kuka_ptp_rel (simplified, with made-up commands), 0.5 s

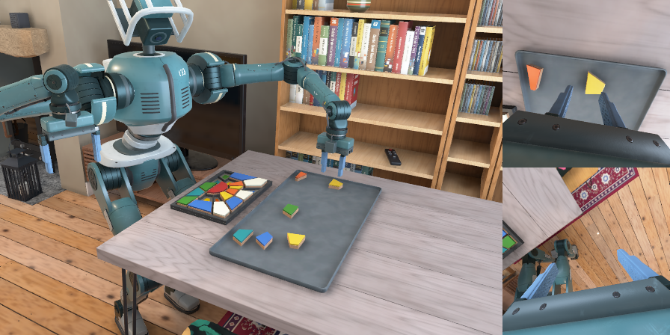R joints 125 96 -99 136 -74 110 -137, 260 -362 208, 0 0 -100, 0 -100 0, 110. L joints 101 56 -116 81 -80 75 125, 511 389 62, -1 0 -100, 97 24 -1, 49. Torso joints 259. Base. Camera 1280 -700 621, -67 63 -39, 67 74 2

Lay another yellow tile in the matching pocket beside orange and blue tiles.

L: PTP_REL {A1 -1.48, A2 -1.74, A3 0.38, A4 -5.44, A5 1.17, A6 -0.17, A7 0.82}
